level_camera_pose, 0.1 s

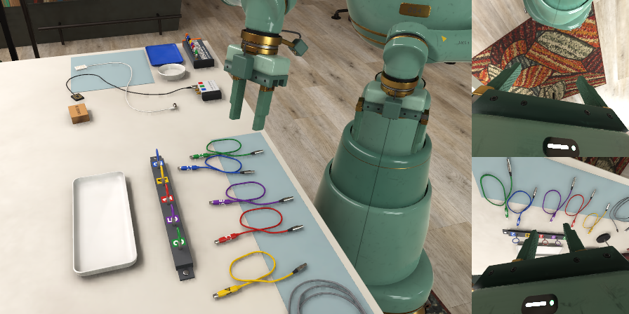R 21 424 711, -16 96 -23, 68 -6 -73, 50. L 319 538 812, 0 100 0, 92 0 -39, 110. Camera 1379, 0 58 81, 100 0 0
R505606428484596477568494427050 L580634453500600500592500461110

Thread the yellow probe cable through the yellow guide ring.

L580639453
